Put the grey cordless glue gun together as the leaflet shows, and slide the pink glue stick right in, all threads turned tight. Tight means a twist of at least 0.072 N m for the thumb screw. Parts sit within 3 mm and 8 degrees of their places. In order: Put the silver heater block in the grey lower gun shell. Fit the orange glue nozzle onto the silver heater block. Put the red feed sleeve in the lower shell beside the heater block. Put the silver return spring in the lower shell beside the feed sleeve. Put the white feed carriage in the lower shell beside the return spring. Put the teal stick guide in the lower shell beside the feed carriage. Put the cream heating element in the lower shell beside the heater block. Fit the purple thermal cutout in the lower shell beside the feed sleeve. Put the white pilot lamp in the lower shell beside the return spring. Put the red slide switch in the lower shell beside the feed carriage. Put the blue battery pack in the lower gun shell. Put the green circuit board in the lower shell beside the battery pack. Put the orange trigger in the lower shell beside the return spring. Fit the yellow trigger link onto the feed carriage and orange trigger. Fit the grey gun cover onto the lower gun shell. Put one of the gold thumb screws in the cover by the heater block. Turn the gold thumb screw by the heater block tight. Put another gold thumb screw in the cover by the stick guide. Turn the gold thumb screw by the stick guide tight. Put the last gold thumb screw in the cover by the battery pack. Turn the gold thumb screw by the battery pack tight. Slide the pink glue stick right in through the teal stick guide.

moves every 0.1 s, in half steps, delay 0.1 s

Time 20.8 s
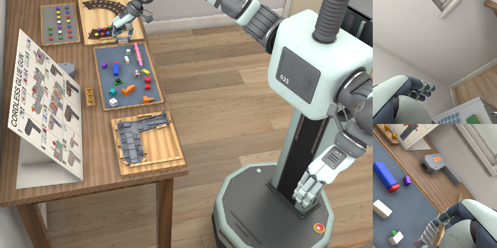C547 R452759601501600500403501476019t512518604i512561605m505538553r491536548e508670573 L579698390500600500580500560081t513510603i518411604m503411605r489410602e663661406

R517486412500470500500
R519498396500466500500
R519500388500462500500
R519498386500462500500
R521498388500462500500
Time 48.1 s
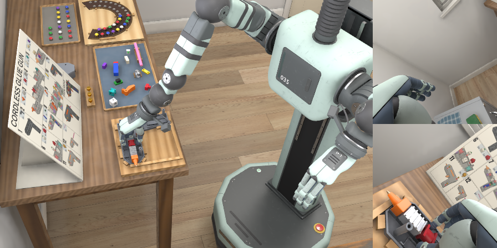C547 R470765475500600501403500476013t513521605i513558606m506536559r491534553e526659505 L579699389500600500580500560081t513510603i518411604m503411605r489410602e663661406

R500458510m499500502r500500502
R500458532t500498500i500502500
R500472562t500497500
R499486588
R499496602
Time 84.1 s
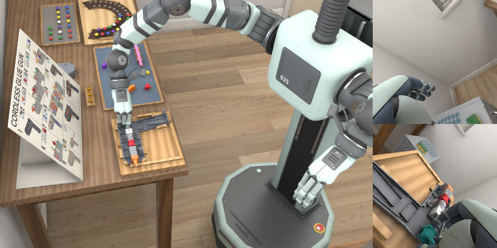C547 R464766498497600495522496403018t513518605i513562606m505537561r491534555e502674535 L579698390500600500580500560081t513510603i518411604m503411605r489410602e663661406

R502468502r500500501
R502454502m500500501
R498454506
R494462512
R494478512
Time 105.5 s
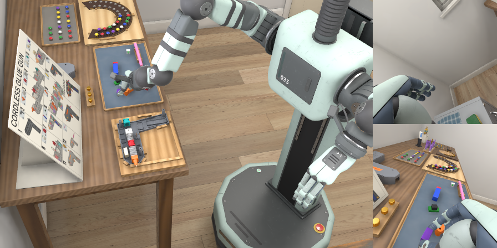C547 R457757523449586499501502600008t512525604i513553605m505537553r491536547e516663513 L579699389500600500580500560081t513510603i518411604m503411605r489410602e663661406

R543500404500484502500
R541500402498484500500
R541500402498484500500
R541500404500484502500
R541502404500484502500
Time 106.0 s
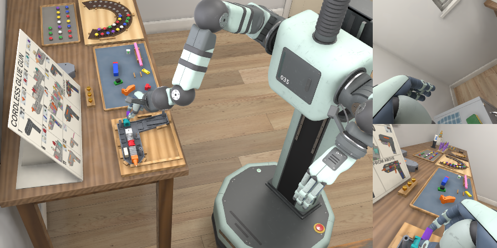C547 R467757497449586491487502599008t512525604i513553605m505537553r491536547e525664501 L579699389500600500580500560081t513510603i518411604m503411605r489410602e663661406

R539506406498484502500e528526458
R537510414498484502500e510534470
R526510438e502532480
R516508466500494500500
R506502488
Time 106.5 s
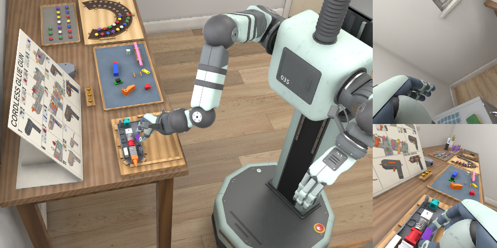C547 R476758475449585485475502597008t512525604i513553605m505537553r491536547e531670491 L580699389500600500580500560081t513510603i518411604m503411605r489410602e663661406

R502500498
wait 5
R500498504
hold
hold
hold
R500500504
R500508504
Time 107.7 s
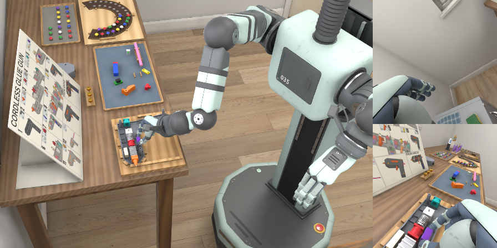C547 R476759474449585485474502597008t512525604i513553605m505537553r491536547e532671490 L579699389500600500580500560081t513510603i518411604m503411605r489410602e663661406

R502518504
R502524502
R502526502
R500524502
R500520504
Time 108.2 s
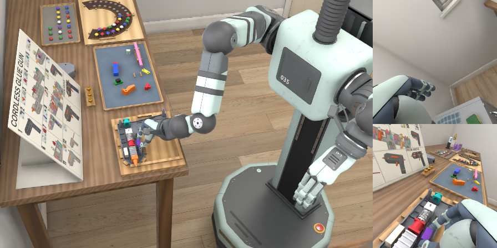C547 R476763474449585485474502597008t512525604i513553605m505537553r491536547e531674489 L579699389500600500580500560081t513510603i518411604m503411605r489410602e663661406

R500512504
R502506504
R502504502
Rt501509498i501492498
Rt501511497i502490497
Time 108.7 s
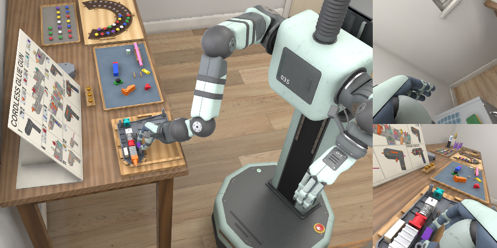C547 R476766475449585485474502597008t513525604i513553605m505537553r491536547e530677489 L580698389500600500580500560081t513510603i518411604m503411605r489410602e663661406

Rt501512497i502489496
Rt501514496i502486495
R500500502t501516495i502485494r500501500
Rt501512497i502489497
R500500504t500504499i501496499r500499500
Rt500499500i500501500r500499500
hold
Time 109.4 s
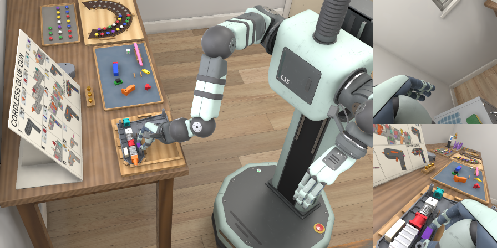C547 R476766475449585485474502597007t513525604i513553605m505537553r491536547e530677489 L580699389500600500580500560081t513510603i518411604m503411605r489410602e663661406

Rt500499500i500501500
hold
R500498502
hold
hold
R502496504
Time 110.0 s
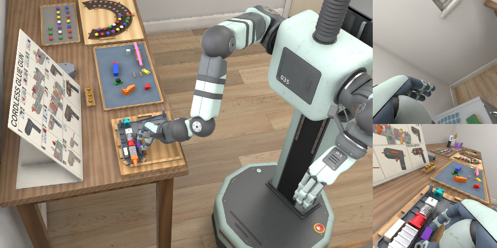C547 R476766475449585485474502597010t513524604i513555605m505537553r491535547e530676489 L579699389500600500580500560081t513510603i518411604m503411605r489410602e663661406

R504494504
R508486506
R512480506
R514476508
R514478508
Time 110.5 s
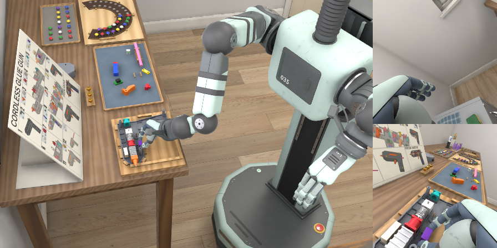C547 R478763475449585485474502597010t513523604i513555605m505537553r491535547e531674489 L579698389500600500580500560081t513510603i518411604m503411605r489410602e663661406

R510484506
R506490504
R502488504
R504486502
R512482500
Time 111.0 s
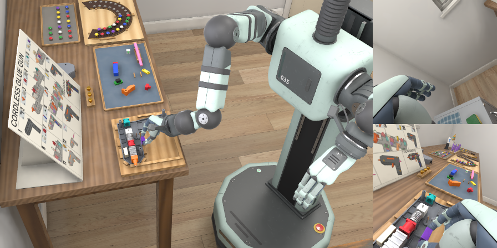C547 R479760476449585485474502597010t513523604i513555605m505537553r491535547e532670491 L579699389500600500580500560081t513510603i518411604m503411605r489410602e663661406

R522480498
R522484498
R518494498
hold
hold
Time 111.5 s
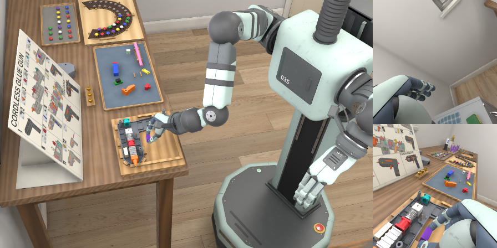C547 R484757475449585485474502597010t513523604i513555605m505537553r491535547e534667491 L580698389500600500580500560081t513510603i518411604m503411605r489410602e663661406

hold
R500498506500494500500i499501500m500499509r501498508
R500498508500486498500
R498498514502470496500r500499507
R496498522504454494500
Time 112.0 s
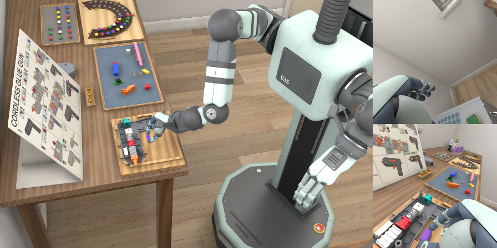C547 R484757475451585481468502595010t513523604i513556605m506536561r492533554e534666492 L580699389500600500580500560081t513510603i518411604m503411605r489410602e663661406

R494498526502442494500t500506499i501494499r500501500
R494498528500438496500t499500500i500499500r500501500
R494498528498438500500t500503500i501497500
R494498528496438502500t500497501i500502501
R494498526494438504500r500499500
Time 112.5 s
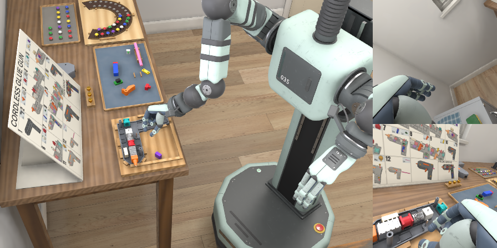C547 R483757481469587462424502566006t513526604i513553605m505536562r492534555e530656503 L580698389500600500580500560081t513510603i518411604m503411605r489410602e663661406

R492498526492438506500
R492498526490444508500
R492498524488450510500e443504614
R494498522488456510500e445514628
R496498520488460512500e447532640
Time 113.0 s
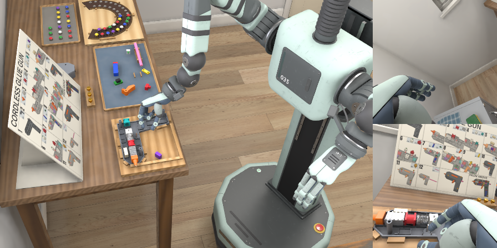C547 R482757486488582444402501521010t513523605i513555606m505536562r492533555e517653526 L579699389500600500580500560081t513510603i518411604m503411605r489410602e663661405

R496500520488462512500e453548644
R494502518486462512500
R494510518484458514500
R496516520482456516500
R496516516484466514500
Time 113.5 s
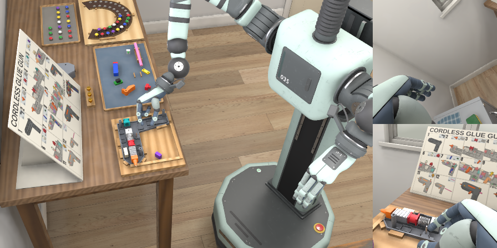C547 R481758491502574433401491487010t513523605i513555606m505536562r492533555e506666561 L579698390500600500580500560081t513510603i518411604m503411605r489410602e663661405

R498510510488478510500
R502504504494490506500
R502500500
hold
hold
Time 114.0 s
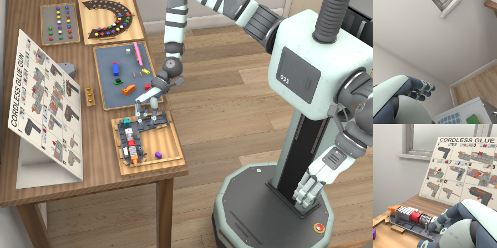C547 R481760492507569428405484475010t513523605i513555606m505536562r492533555e504677571 L579698390500600500580500560081t513510603i518411604m503411605r489410602e663661405

hold
hold
R504498500
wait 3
R502494500t500501500i500499500
R504488498502502498500t500499500i500501500
R510482492506510496500t500496500i500505500
